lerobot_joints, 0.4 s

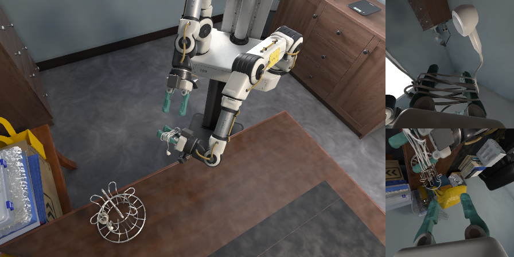R joints 39 -3 45 131 -86 0 107, 502 -135 380, 78 6 -62, 12 96 24, 40. L joints -29 76 -18 65 -64 -97 8, 501 -172 238, -17 -98 8, 81 -9 57, 43. Torso joints 708. Camera 940 8 948, -56 -10 -82, -26 96 6
{"right_j1.pos": 39.2, "right_j2.pos": -3.2, "right_j3.pos": 45.1, "right_j4.pos": 130.6, "right_j5.pos": -86.0, "right_j6.pos": 0.0, "right_j7.pos": 106.5, "right_grip.pos": 56, "left_j1.pos": -29.5, "left_j2.pos": 75.7, "left_j3.pos": -17.6, "left_j4.pos": 65.3, "left_j5.pos": -64.3, "left_j6.pos": -96.7, "left_j7.pos": 7.6, "left_grip.pos": 60, "t1.pos": 707.5}

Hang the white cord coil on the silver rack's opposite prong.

{"right_j1.pos": 17.6, "right_j2.pos": 2.6, "right_j3.pos": 24.5, "right_j4.pos": 130.6, "right_j5.pos": -52.0, "right_j6.pos": 5.8, "right_j7.pos": 70.4, "right_grip.pos": 56, "left_j1.pos": -29.5, "left_j2.pos": 75.8, "left_j3.pos": -17.6, "left_j4.pos": 65.3, "left_j5.pos": -64.3, "left_j6.pos": -96.7, "left_j7.pos": 7.6, "left_grip.pos": 60, "t1.pos": 708.1}
